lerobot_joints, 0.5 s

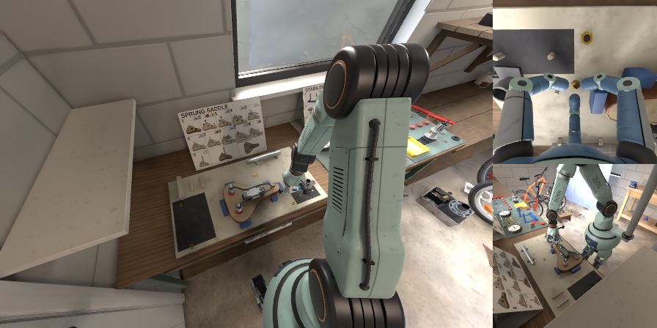R joints 23 29 125 9 19 -91, 341 -155 24, -1 0 -100, 51 86 0, 22, tips 0 -19 132, 16 9 132, -17 9 132. Torso joints 283. Base. Head -22 51. Camera 43 182 709, 59 -23 -77, -37 -93 0
{"j1.pos": 23.0, "j2.pos": 29.1, "j3.pos": 125.2, "j4.pos": 8.6, "j5.pos": 19.4, "j6.pos": -90.5, "grip.pos": 15, "thumb_x.pos": 0.0, "thumb_y.pos": -18.9, "thumb_z.pos": 132.4, "index_x.pos": 16.4, "index_y.pos": 9.2, "index_z.pos": 132.4, "middle_x.pos": -16.7, "middle_y.pos": 9.2, "middle_z.pos": 132.4, "t1.pos": 283.2, "forward.pos": 0.0, "left.pos": 0.0, "turn_left.pos": 0.0, "pan.pos": -21.6, "tilt.pos": 50.8}

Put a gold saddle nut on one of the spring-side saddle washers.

{"j1.pos": 22.9, "j2.pos": 30.5, "j3.pos": 125.3, "j4.pos": 9.3, "j5.pos": 17.9, "j6.pos": -91.2, "grip.pos": 11, "thumb_x.pos": 0.0, "thumb_y.pos": -13.9, "thumb_z.pos": 132.4, "index_x.pos": 12.4, "index_y.pos": 7.2, "index_z.pos": 132.4, "middle_x.pos": -12.7, "middle_y.pos": 7.2, "middle_z.pos": 132.3, "t1.pos": 283.3, "forward.pos": 0.0, "left.pos": 0.0, "turn_left.pos": 0.0, "pan.pos": -21.5, "tilt.pos": 50.8}
